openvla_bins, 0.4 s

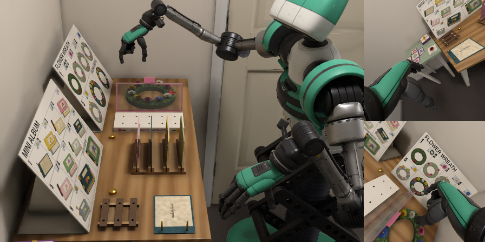R -189 -238 1787, -4 86 52, -96 12 -26, 47, tips 15 4 125, 15 89 125, 7 43 74, -10 40 66, -21 40 59. L 152 198 1072, -3 86 52, 99 -3 12, 96, tips 15 12 123, 21 -106 124, 4 -106 125, -13 -107 122, -28 -104 102. Base. Camera 924, 3 -86 -52

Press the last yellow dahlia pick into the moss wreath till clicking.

129 127 126 128 128 128 126 128 128 128 128 128 128 128 128 128 128 128 128 128 128 128 128 128 128 128 128 128 255 128 128 128 128 128 128 128 128 128 128 128 128 128 128 128 128 128 128
